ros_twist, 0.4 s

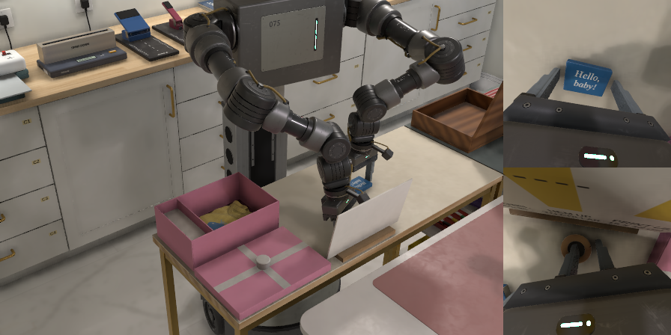R 556 -73 14, 18 11 -98, 52 -85 0, 31. L 370 102 15, 0 -1 -100, 26 -96 1, 96. Base. Camera 1608 -872 1053, -76 38 -54, 45 89 -1

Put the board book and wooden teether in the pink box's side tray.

right_twist: {linear: {x: 0.001, y: -0.001, z: 0.002}, angular: {x: -0.02, y: -0.01, z: 0.00}}
right_gripper: {position: 0.027}
left_twist: {linear: {x: 0.001, y: 0.000, z: 0.000}, angular: {x: 0.00, y: 0.00, z: 0.00}}
left_gripper: {position: 0.092}
cmd_vel: {linear: {x: 0.000, y: 0.000}, angular: {z: 0.000}}
